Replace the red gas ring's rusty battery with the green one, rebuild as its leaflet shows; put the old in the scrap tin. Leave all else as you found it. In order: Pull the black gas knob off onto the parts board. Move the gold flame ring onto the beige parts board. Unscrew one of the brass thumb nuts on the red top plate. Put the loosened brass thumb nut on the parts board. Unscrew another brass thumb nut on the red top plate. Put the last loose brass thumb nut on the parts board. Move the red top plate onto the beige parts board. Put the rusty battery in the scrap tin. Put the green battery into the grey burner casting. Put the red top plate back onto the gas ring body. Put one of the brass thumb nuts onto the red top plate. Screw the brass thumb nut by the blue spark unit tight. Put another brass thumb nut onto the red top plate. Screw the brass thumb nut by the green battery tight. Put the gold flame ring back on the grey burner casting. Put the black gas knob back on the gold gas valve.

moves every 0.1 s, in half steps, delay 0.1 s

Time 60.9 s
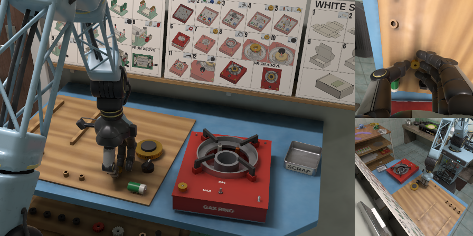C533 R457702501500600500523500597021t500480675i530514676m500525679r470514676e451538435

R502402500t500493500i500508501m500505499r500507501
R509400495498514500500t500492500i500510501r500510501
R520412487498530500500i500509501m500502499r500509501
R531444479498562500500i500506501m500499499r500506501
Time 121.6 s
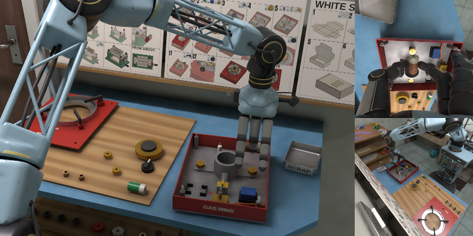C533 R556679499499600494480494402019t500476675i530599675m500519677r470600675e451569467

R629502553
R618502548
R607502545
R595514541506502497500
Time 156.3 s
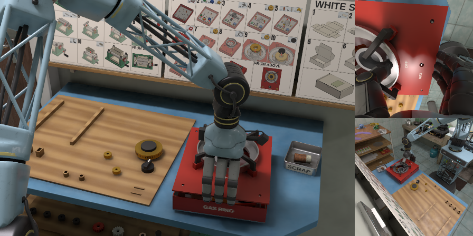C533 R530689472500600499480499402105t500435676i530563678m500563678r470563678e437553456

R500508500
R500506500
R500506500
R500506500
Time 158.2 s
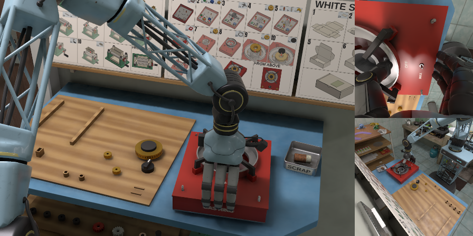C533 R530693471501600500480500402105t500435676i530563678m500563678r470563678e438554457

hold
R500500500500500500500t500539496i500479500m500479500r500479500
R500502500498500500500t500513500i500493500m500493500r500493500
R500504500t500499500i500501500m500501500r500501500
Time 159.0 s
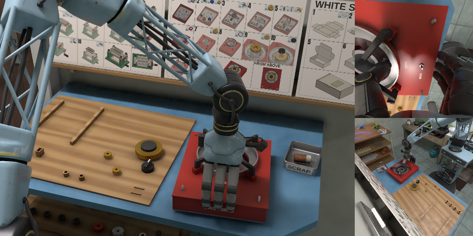C533 R530694471501600499480499402110t500432676i530565678m500565678r470565678e439555457

R500478500t500495500i500505500m500505500r500505500
R498452500
R498422500t500498500i500502500m500502500r500501500
R494408501500496500500t500505500i500498500m500498500r500497500
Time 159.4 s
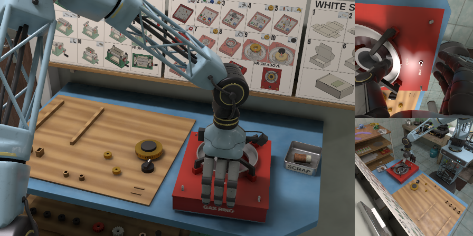C533 R529687472501600499480500402118t500428676i530569678m500569678r470569678e437553455

R475426512500468500500t500509500i500494500m500494500r500494500
R450456521498436500500t500512500i500490500m500491500r500491500
R428482530498408500500t500510500i500489500m500489500r500489500
R414494534500394502500i500488500m500488500r500488500e476456445
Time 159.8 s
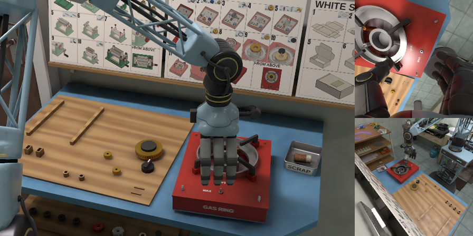C533 R523675474501600499509499400102t500437676i530562678m500563678r470562678e431543446

R408498537500388502500t500504500i500488500m500488500r500488500e482458446
R407500539500386502500t500504500i500488500m500488500r500488500e488462447
R409500539500386502500t500506500i500488500m500488500r500489500
R408500537500388502500t500508500i500489500m500488500r500488500
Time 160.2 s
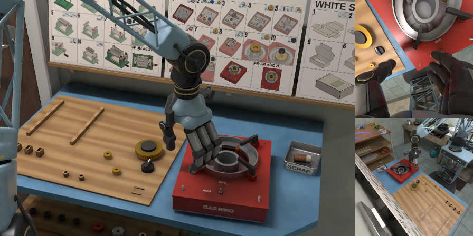C533 R504674482501600500578499437083t500442676i530548678m500549678r470548678e427534435

R408500537500388502500t500509500i500488500m500488500r500488500
R408498537498388502500t500510500i500488500m500488500r500488500
R408498537498386502500t500511500i500489500m500489500r500489500
R408500537500386502500t500512500i500495500m500495500r500495500
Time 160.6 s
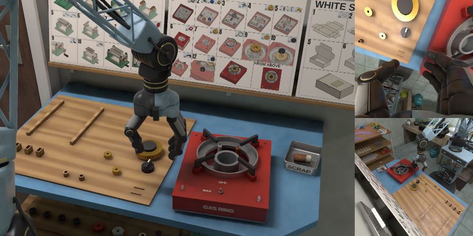C533 R486674489501600500599499512059t500452676i530534678m500535678r470534678e427529426

R408500537500388502500t500512500i500496500m500496500r500496500
R410502537500388502500t500512500e497496490
R418508536498388502500t500504499i500496500m500496500r500496500
R428522530498394502500t500517495i500489498m500489498r500489498
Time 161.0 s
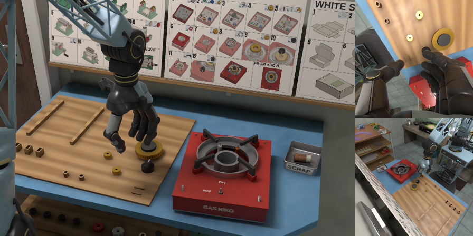C533 R467675497501600500560499580041t500465676i530529678m500529678r470529678e426527422

R450558521500430502500t500502500i500499500m500499500r500499500
R467590513t500506499i500499500m500498500r500499500
R484592504500496502500t500497502i500505501m500505501r500505501
R496570501
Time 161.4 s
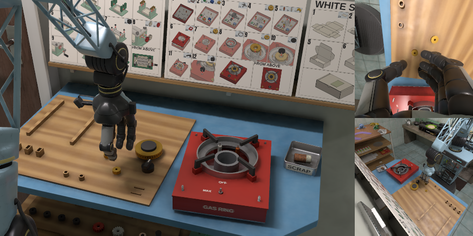C533 R457688501501600500522500597031t500471675i530525678m500525678r470525678e427531429

R501536496
R502514498
Ri500501500
hold
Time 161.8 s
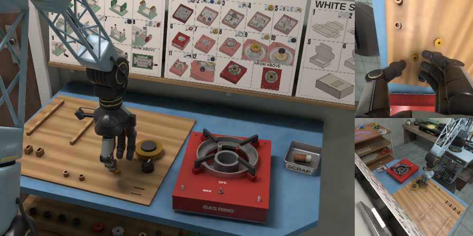C533 R457694501500600500523500597035t500469676i530528678m500528678r470528678e428535435

hold
R496518501
R494536503
R496546503
R498540502t500502500i500498500m500498500r500499500
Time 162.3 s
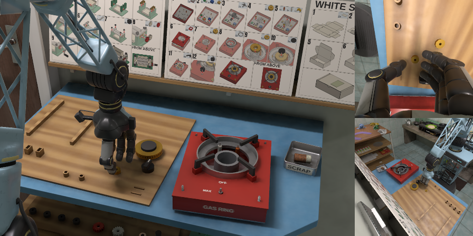C533 R456699501500600500523500597035t500469676i530528678m500528678r470528678e429538439

R500524498t500505500i500495500m500495500r500495500
Rt500509500i500492500m500491500r500492500
Rt500510500i500490500m500490500r500490500
Rt500503499i500499500m500499500r500499500
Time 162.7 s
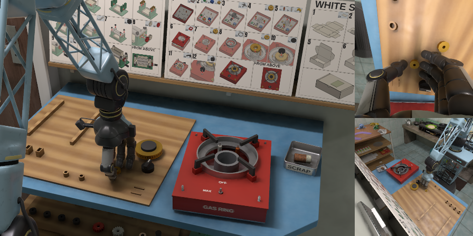C533 R456703501500600500523500597027t500473676i530525678m500524678r470524678e430539441

Rt500506498i500497499m500497499r500498499
Rt500508497i500498499m500496498r500498499
hold
Ri500497499m500494498r500497499
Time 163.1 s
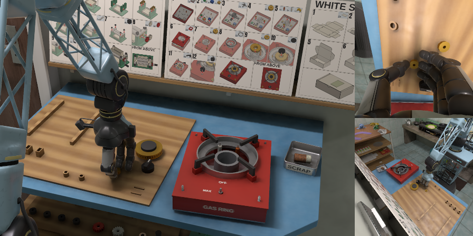C533 R456703501500600500523500597019t500479675i530520677m500521678r470520677e430539441

hold
hold
R500480502r500499500
R500456502e486478472
R502420500e483464448
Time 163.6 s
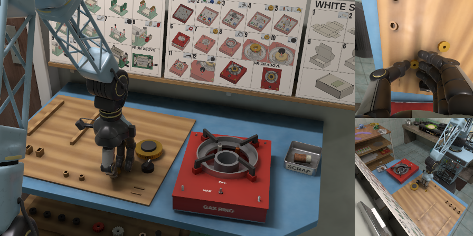C533 R456702501500600500523500597019t500480675i530517677m500522678r470517676e429539440

R504400497500498500500e487456433
R519392493500488500500e500452425
R540404482500474500500
R569440470498456500500
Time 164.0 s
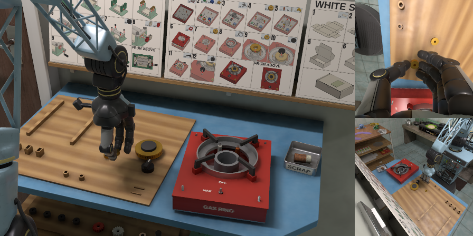C533 R457684501500600501520499598019t500480675i530517677m500522678r470517677e427530428

R591476461498440500500
R603498457498432500500
R605502455498430500500
R602500453500430500500
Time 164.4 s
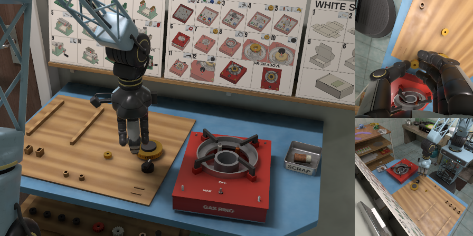C533 R474676494500600500482500598019t500480675i530517677m500522678r470517677e437526420

R603500455500430500500
R603498455500432500500
R603500455500432500500i500499500m500492498
R603500455500430500500e554506484
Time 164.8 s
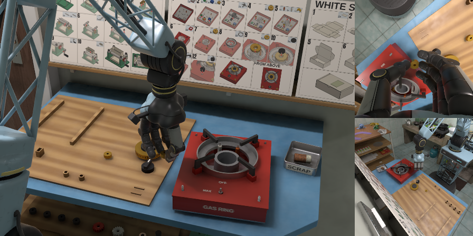C533 R495676484500600500438500578019t500480675i530517677m500522678r470517677e449526416

R603500455500430500500e554508484
R605500455500430500500e558510482
R606500453500428500500e562512479
R608500452500428500500
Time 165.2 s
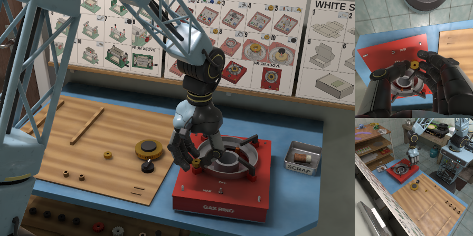C533 R516676475500600500408500539019t500480675i530516676m500522678r470517677e461528413

R606500453500428498500
R605500455500428498500
R601500457500430500500
R585504462500442500500
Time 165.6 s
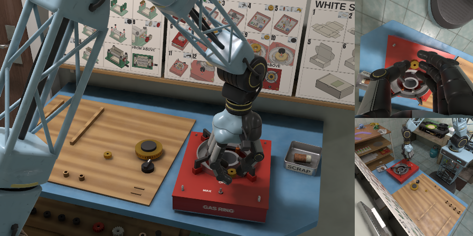C533 R538676466500600500401500489019t500480675i530516676m500522678r470517677e474531408

R559516474502460500500
R530520486502478498500
R512514496
R502502500500498498500
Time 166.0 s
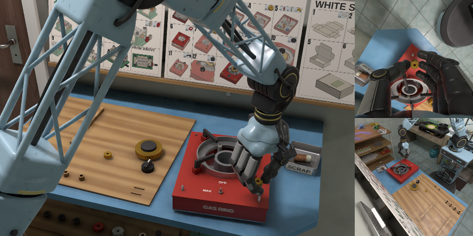C533 R551679460500600500409500459019t500480675i530516676m500522678r470516677e484535404

R500498500
R500500500500500500500
R500500500
hold
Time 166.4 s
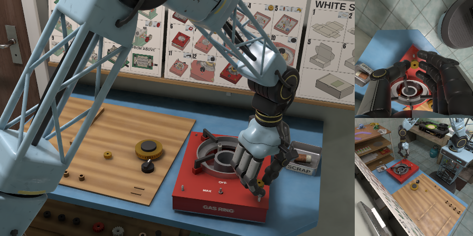C533 R552679460500600500409500458019t500480675i530516676m500522678r470517677e485535404

hold
hold
R502512498e515504494
R501522496e525510490
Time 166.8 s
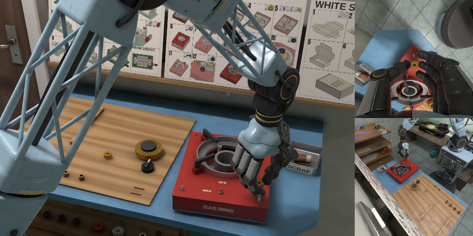C533 R552679460500600500409500458019t500480675i530516676m500522678r470516677e485535404

R503530494e527512492
R501526496e522512495
R502516498e514508498
Rt500505499m500491497
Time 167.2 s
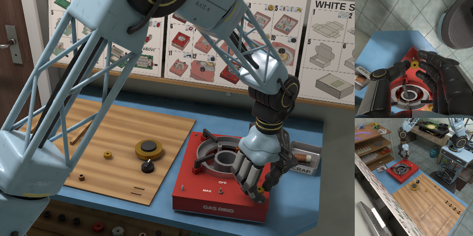C533 R552684459500600500409500458019t500480675i530516676m500522678r470517677e489537403

hold
hold
R500506500
R500514500
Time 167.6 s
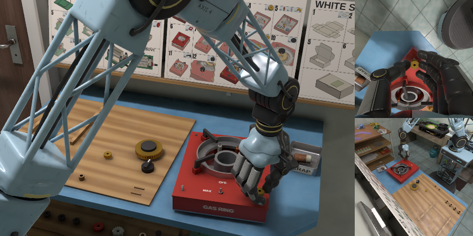C533 R552685459500600500409500458019t500480675i530516676m500522678r470517677e490537403

hold
hold
hold
hold
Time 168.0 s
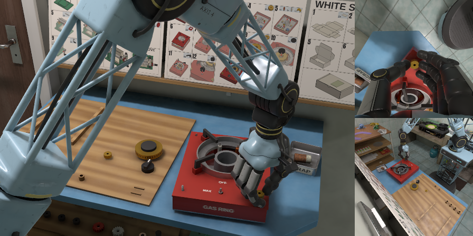C533 R552687459500600500409500458019t500480675i530516676m500522678r470517677e491538403

hold
R500504500t500508498i500498500m500489497r500498500
R500506498500504500500
R500510498r500497500
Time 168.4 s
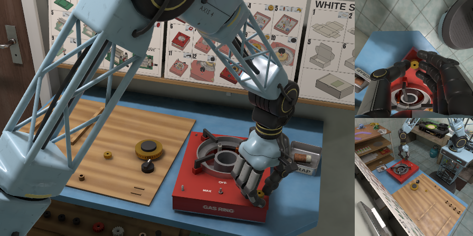C533 R552687459500600500409500458018t500480675i530516676m500522678r470516677e491538403

R500508500500512500500t500506498m500490497r500499500
R500506500500546500500t500504498i500501500m500492497r500501500
R498502498500582500500t500502499i500502501m500493498r500503501
R498500498500604500500i500503501m500494499
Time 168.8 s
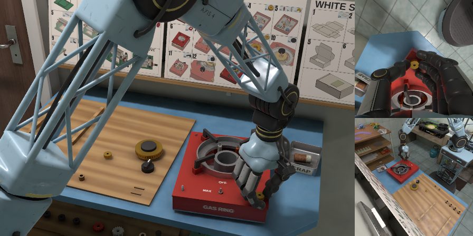C533 R553689459500600500402500479018t500479676i530515676m500521678r470515677e490538406

R500500498500608500500t500502500m500495499
R500502498498608500500t500503499e469502541
R498502498498608500500
R498502498498608500500t500502499r500501500
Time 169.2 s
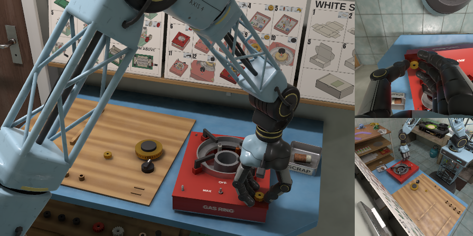C533 R552689459500600500414500552019t500478676i530517677m500521678r470517677e484539414

R498500498500606498500i500501500m500496499
R498500498500606498500t500503499
R498500500498604498500t500504499i500499500m500494498e470506543
R500502500498604500500t500507498m500492498r500498500
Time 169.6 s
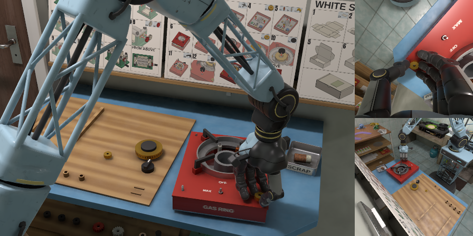C533 R552689458500600501464500593020t500478676i530518677m500521678r470517677e480539419

R500502500498602500500i500498500
R500500500500602500500t500506498
R500500500500602498500t500504499m500493498e470512543
R500502500498604498500t500502499i500501500m500494498r500501500
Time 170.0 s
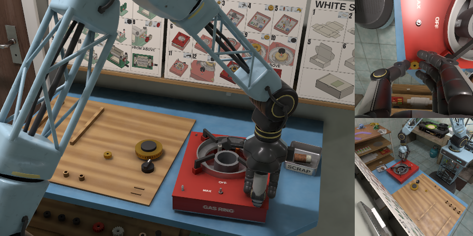C533 R552689459500600500536500593019t500479676i530516677m500522679r470516677e474540426

R500502500498604500500i500502500r500502500
R500502500500602500500t500501499
R500500500500602500500t500501500m500495499
R498500500498602498500t500503499m500493498e468524547
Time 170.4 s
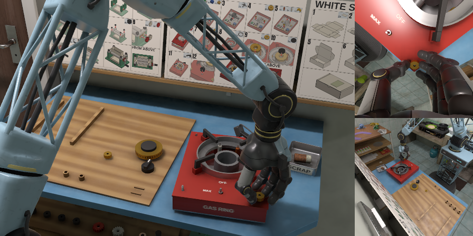C533 R552689459500600500589500546020t500479676i530517677m500522678r470517677e469543435

R498502500498602500500t500506499i500498500m500492498r500498500
R498502500498602500500t500507497m500491497r500498499
R500502498500604500500t500506498m500492498
R500502500500604498500t500503499m500493498e469532549
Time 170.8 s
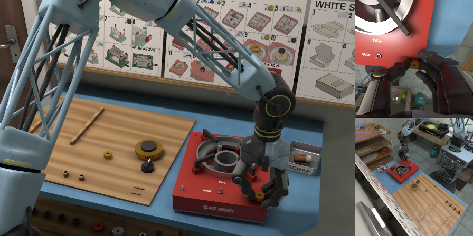C533 R552689459500600500594500467019t500480676i530516677m500522679r470516677e462549445

R500500500498602498500t500502499i500501500r500501500
R500502500498602500500i500502500m500494498r500502501
R502502498500600500500t500501499
R502500498500600500500m500493498
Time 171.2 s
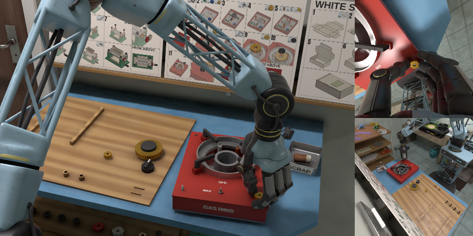C533 R552689460500600500556500417020t500479676i530516677m500522679r470516677e457555453

R500500498500598500500t500505499i500499500m500493498r500499500e476540542
R500500500498598500500t500509497i500497499m500492498r500497499
R500502500498598500500t500512496i500496499m500491497r500496499
R500502498498596498500t500510497r500497499
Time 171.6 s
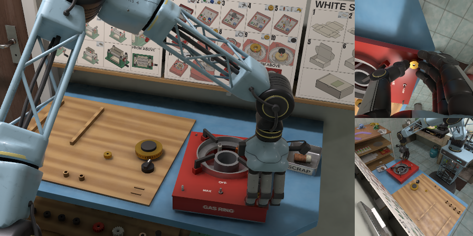C533 R552689459500600500490500401019t500478676i530517677m500521678r470516677e452562461

R500500498500592498500t500507498i500499500m500493498r500499500
R500500498500564500500t500503499i500501500m500497499r500501500e487530524
R500502498500528500500t500499500m500501500
R500500498i500502500r500502500
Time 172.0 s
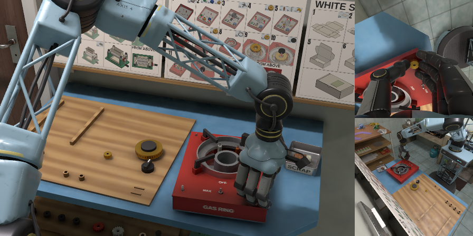C533 R552689459500600500435500424019t500479676i530514677m500521679r470514677e449569467

R500500498500500500500t500499500i500502500m500501500r500502500
Rt500499500i500503500m500501500r500503500
Rt500498500i500504501m500502500r500504501
Rt500494500i500508501m500505500r500508501
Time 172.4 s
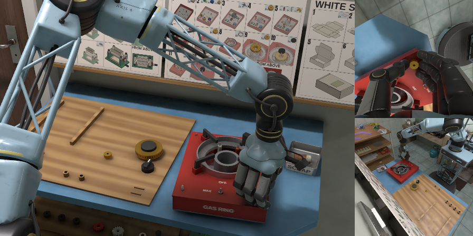C533 R552689459500600500433500426023t500477676i530517677m500523679r470517677e449570467

R500500500500498500500t500492500i500508501r500509501
R500500500500470500500t500495500i500507501
R500500500500434500500m500501499
R500498498500410500500r500502500
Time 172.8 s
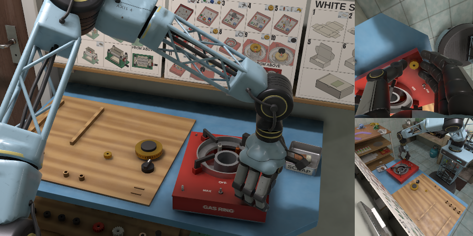C533 R552689459500600500438500421033t500471676i530525678m500527679r470525678e449569467

R498498500500404500500e517460465
R498498500500402502500i500501500
R498498500500402502500
R500496500502402502500e521462461
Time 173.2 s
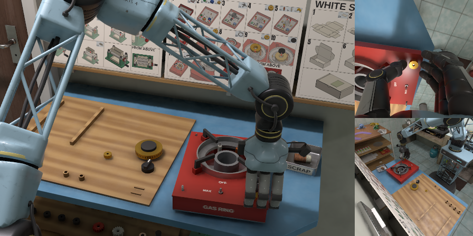C533 R552689459500600500499500400033t500470676i530526678m500527678r470527678e453561460

R498498500502400500500
R496498501500398500500
R498498500500398500500
R500498500500398502500
